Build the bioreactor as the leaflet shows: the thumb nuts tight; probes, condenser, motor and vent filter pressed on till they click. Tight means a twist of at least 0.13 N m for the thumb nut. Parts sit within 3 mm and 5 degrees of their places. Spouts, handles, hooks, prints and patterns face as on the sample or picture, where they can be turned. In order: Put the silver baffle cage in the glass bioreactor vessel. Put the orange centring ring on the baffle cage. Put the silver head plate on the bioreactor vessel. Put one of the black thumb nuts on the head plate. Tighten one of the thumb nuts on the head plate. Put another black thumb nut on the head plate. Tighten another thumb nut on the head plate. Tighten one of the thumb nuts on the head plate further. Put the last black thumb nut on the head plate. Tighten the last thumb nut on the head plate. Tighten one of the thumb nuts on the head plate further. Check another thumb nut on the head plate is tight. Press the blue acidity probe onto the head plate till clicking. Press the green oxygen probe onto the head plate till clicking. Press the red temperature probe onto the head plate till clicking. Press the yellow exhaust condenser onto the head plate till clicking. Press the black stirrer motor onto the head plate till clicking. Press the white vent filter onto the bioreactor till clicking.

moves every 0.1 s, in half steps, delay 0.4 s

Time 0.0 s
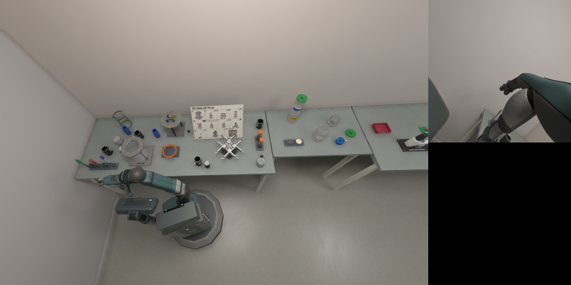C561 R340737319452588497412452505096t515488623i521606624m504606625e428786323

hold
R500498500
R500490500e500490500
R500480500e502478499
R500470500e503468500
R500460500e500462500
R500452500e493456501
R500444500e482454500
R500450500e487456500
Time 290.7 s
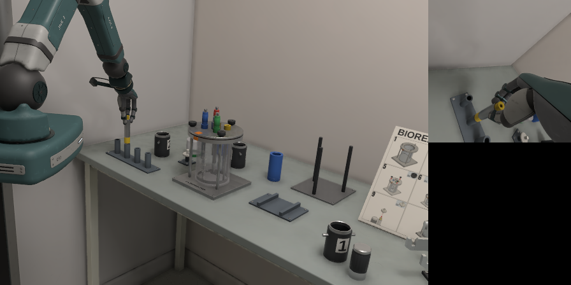C519 R432611627500600501527499596013t516532625i524559625m507560626e412493542

R570416467500516500500t501520493i498491497
R578422464498516500500
R582430463498518500500
R587434461500520500500
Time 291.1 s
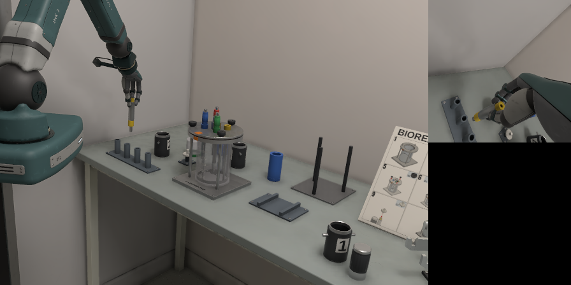C519 R437594624500600501531499595012t516532624i524559625m506559626e411486532

R591438457500520500500
R593444456500520500500
R595448454500520500500
R597450454500520500500
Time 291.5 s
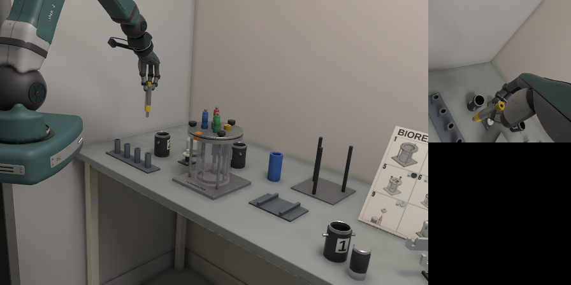C519 R453578617500600501543500590012t516532624i524559625m506559626e412481521

R600454452500520500500
R602458452500520500500
R602464450500520500500
R602468450500520498500
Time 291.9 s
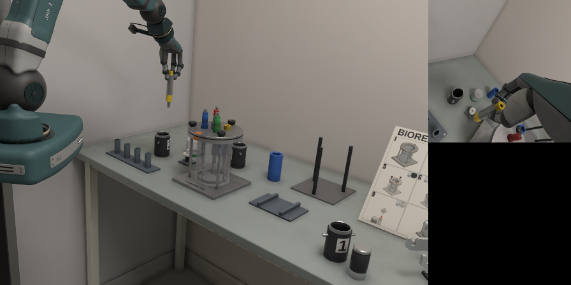C519 R472566608500600501556500583012t516532624i524559625m506559626e414479515

R604478449500520498500t500519494m500489495
R604490449500520500500
R598510452500518500500
R583530459500514500500
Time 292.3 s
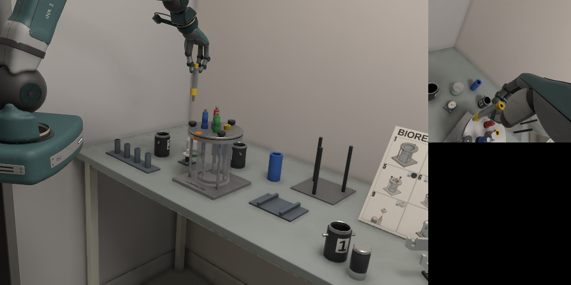C519 R490558600500600500567500575012t516532624i524559625m506559626e418479512

R553552471500510498500
R526566485500504498500
R509560493
R502544496
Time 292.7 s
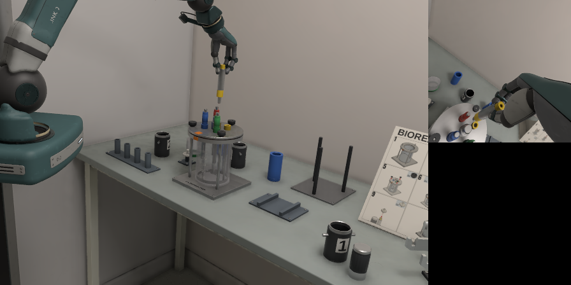C519 R513557589500600500577500563012t515532624i524559625m507559626e426482513

R500524498
hold
hold
Ri499492497m499488494
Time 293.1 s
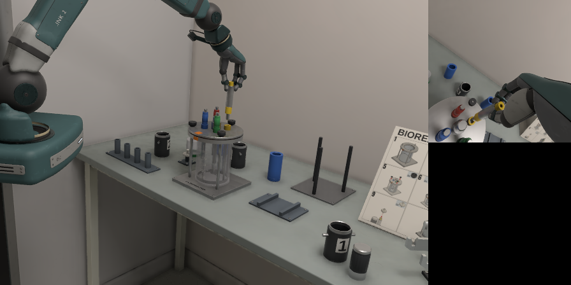C519 R519568587500600500579499561012t515532624i524559625m507559626e432485516

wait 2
R500502500498498500500
R500508500498496498500
R500512500
R498512500
R498508500
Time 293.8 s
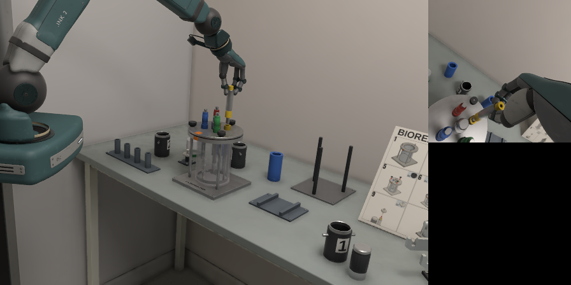C519 R519571587501600500579499561012t515532624i524559625m507559625e433486516

hold
hold
hold
R500510500t501524491i498491497m499486493
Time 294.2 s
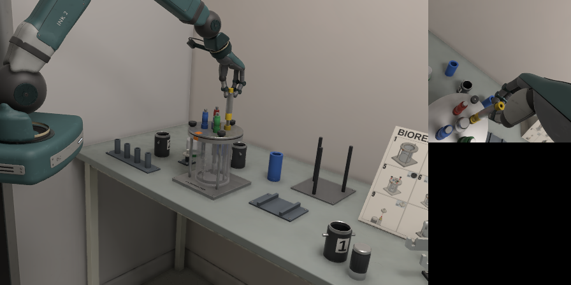C519 R519573587502600499578499562012t515532625i524559625m507559625e433486517

R500520500t501525490m498485492
R500524500t501526490i498490497
R500520500t501525490
R500516498
R498518498
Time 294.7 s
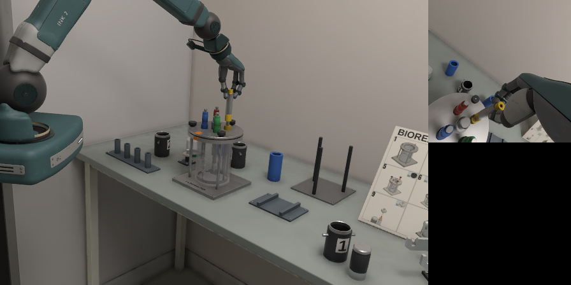C519 R519575587502600500578499562012t515532624i524559625m507559625e434486517

R500522498t502525490i497489495m501488495
R502528500
R502528500
hold
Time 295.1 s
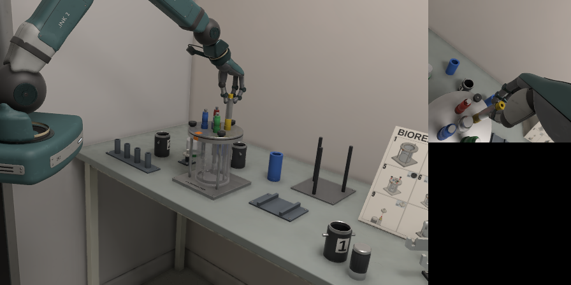C519 R519578587502600500578499562011t516533624i524559625m504559625e435487518

hold
R502510500
R502496500
R502494500
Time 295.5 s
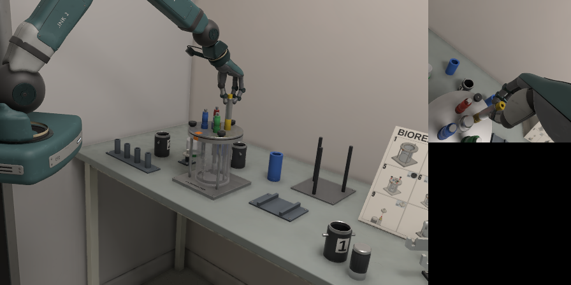C519 R519579587503600500578498562011t516532624i524558624m505558625e435487518

hold
hold
Rt501513496i499494498m501494497
Rt500499500i500499500m500499500
Rt500498500i500502500m500502500
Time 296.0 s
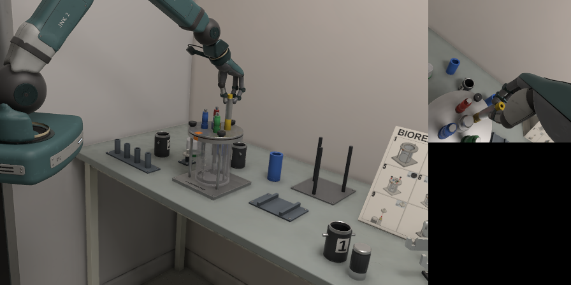C519 R519578587502600499578499562011t516532624i524559625m505558625e435487518

R500498500t500497500i500504500m499504500
Rt499491500i500511500m499513500
Rt499483499i500518500m500519499
Rt499487500i500514500m501515500
Rt500493500i500508500m502508500
Rt500499500
Rm501500500
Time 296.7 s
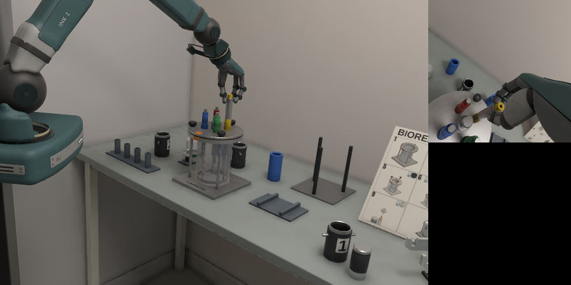C519 R519578587502600500578499562018t516528624i524562625m505561625e435487518

Rt500501500
hold
R500490500
R500472500
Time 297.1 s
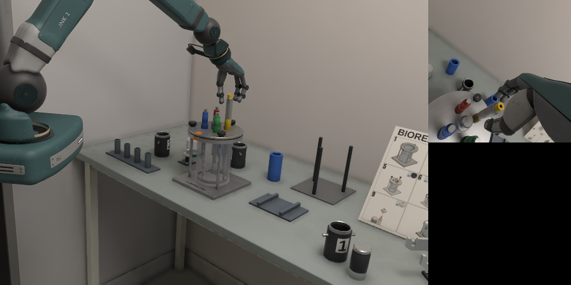C519 R519578587502600500578499562048t515515624i524577625m506578625e435487518

R503458492500500498500
R510456479503500492500
R525466458506502485500
R539482434506506481500
R549498417505508476500
R554510407505510472500
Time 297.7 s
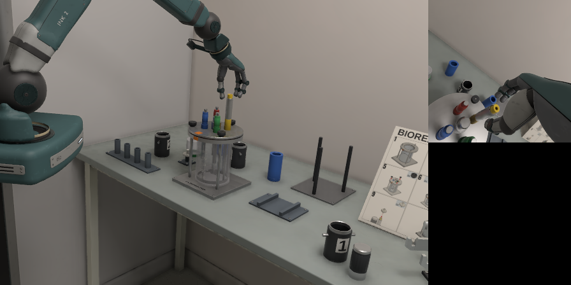C519 R519574587502600500578499562047t515516624i524577625m506578625e433486516

R555518403503510470500
R557522403501510470500
R557526403501512472500
R557530403499512472500
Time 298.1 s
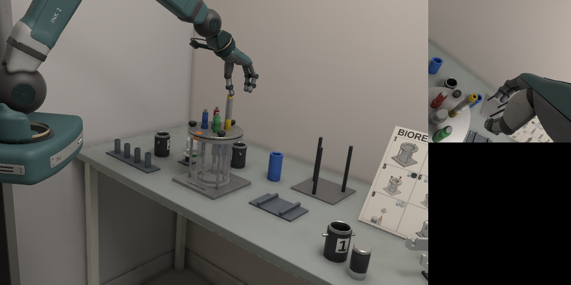C519 R527568574516599503579485559047t515516624i524577625m506578625e430483510

R556534405497512472500
R556534405495512473500
R556536405492512479500
R558536408490512485500
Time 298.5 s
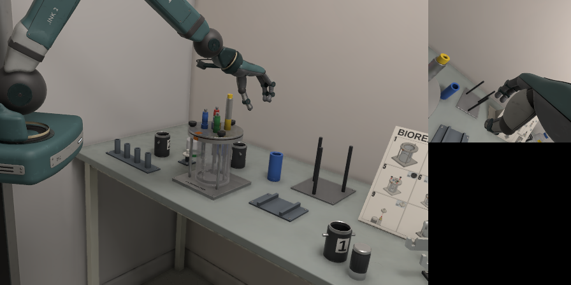C519 R538572557534594504579469554047t515516624i524578625m506578625e433483505

R558538410489512491500
R558538410486512497500
R558538410486510502500
R558540410485510508500
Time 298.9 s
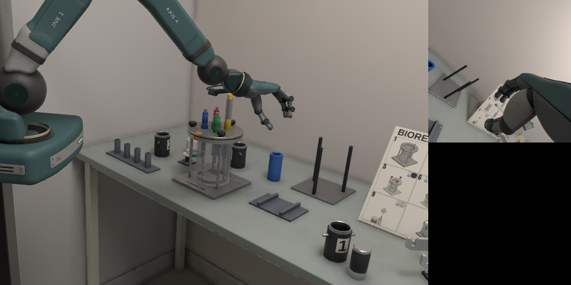C519 R550579538552586498576455548047t515516624i524578625m506578625e442487502

R558542412484510514500
R558544412486508519500
R558546412486508521500
R557546414486506521500
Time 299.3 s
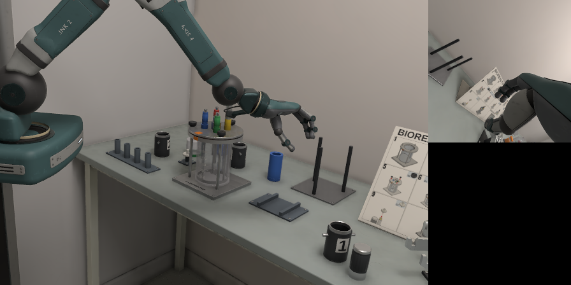C519 R564588517555582485578457545047t515516624i524578625m506578625e452494498

R557550416488504521500
R555554417490504521500
R550558423490502521500
R545560432490500519500
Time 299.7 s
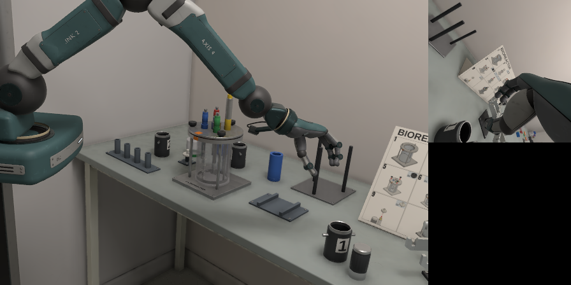C519 R576597498542586473585472544047t515516624i524578625m506578625e462503493

R533554451492500515500
R519544470495500510500
R509528487497498506500
R503512494
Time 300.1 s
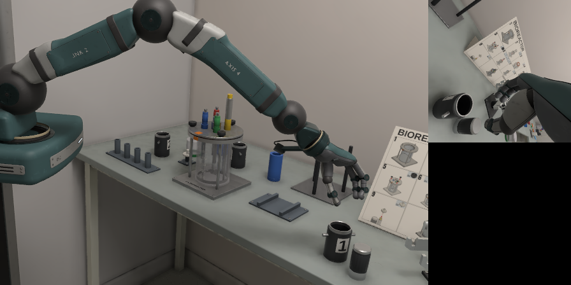C519 R588609481527589464590490543047t515516624i524578625m506578625e473518487

R500502498500500500500
hold
hold
hold
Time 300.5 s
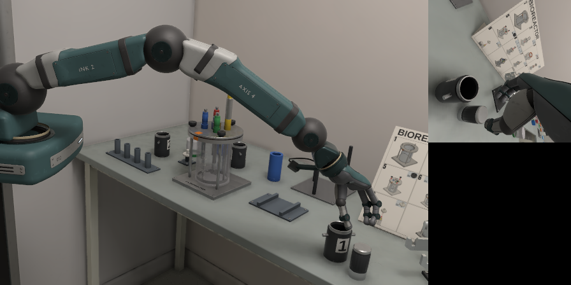C519 R592619473519590461590500544047t515516624i524578625m506578625e478531484

R503516494
R505536488500502500500
R508550485
R508552483500502500500
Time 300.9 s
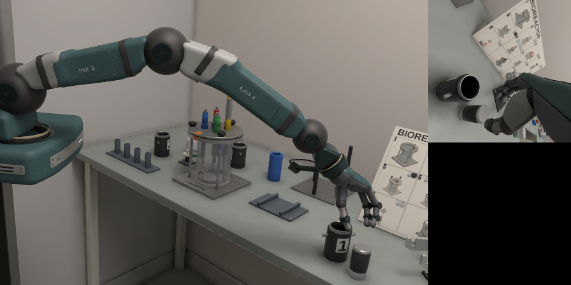C519 R592619473519590461590500544047t515516624i524578625m506578625e479532484

R506546485
R505536488500502498500
R503520494
R500508498500500500500
